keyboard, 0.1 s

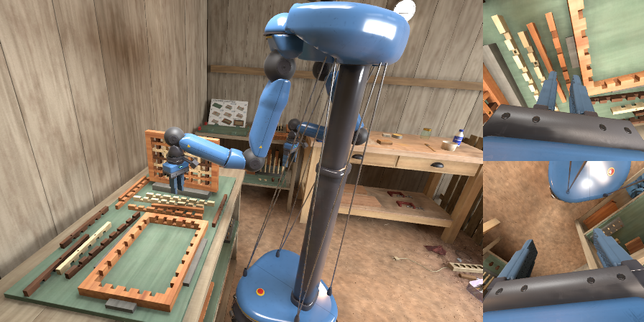R 313 529 1294, 0 100 0, -62 0 -78, 94. L -236 497 859, 0 100 0, -56 0 -83, 24. Base. Camera 1472, 2 38 92, 100 -6 0

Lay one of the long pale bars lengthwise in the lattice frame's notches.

L> a6 f8 w16 q3
